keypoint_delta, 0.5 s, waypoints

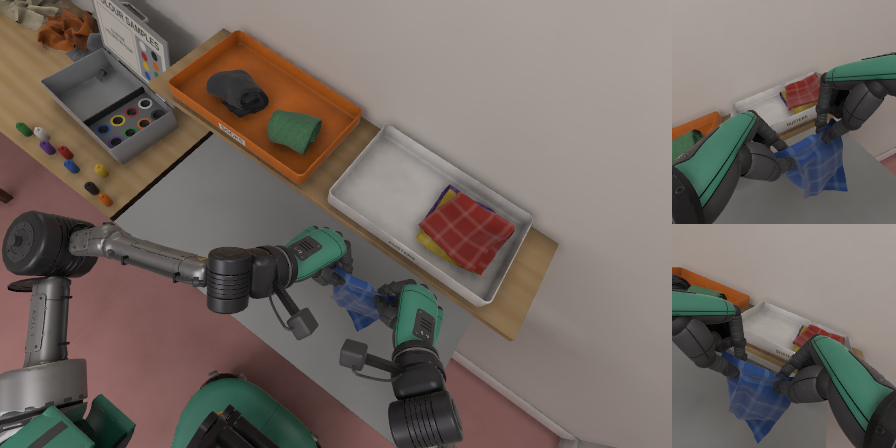R 142 574 126, -22 90 38, 50 -23 83, 0, tips 15 39 126, 17 53 126, 7 45 63, -10 43 56, -22 42 51. L 79 577 162, 43 90 -9, -62 22 -76, 0, tips 15 -38 125, 17 -53 126, 7 -45 63, -10 -43 56, -22 -42 51. Base. Camera 978, 10 91 40, 99 -11 0

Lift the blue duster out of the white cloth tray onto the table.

R500500500t504533485i505470485m500500500r500500500l501499500 L500500500t504468485i506531484m500500500r500500500l500500500 B447500500
